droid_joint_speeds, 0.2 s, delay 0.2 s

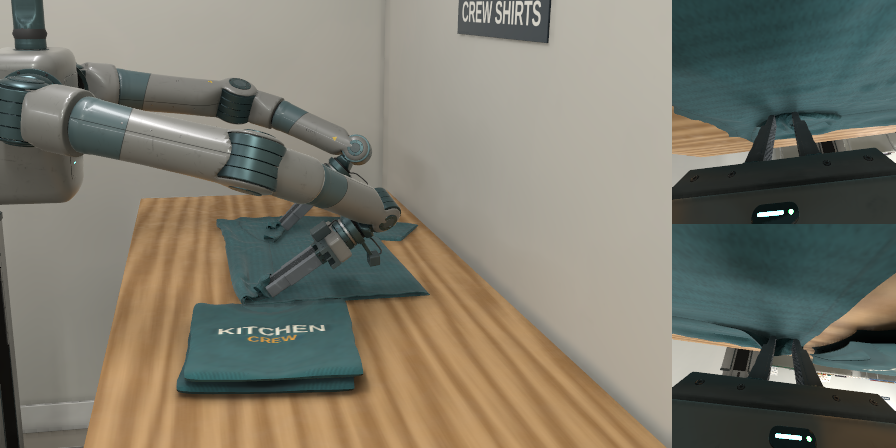R joints 81 26 -108 64 -54 111 -142, 515 -229 24, -82 0 -57, 0 -100 0, 30. L joints 84 21 -112 48 -58 109 -154, 598 253 26, -71 -1 -70, 1 -100 0, 30. Torso joints 685. Base. Camera 369 -1788 564, 17 95 -26, 99 -17 0

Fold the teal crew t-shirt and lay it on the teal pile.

[0.07, -0.02, 0.04, -0.10, -0.08, -0.03, -0.05, 0.72, 0.09, -0.02, 0.02, -0.04, -0.08, -0.07, -0.01, 0.72, 0.000, 0.000, 0.000, 0.00]
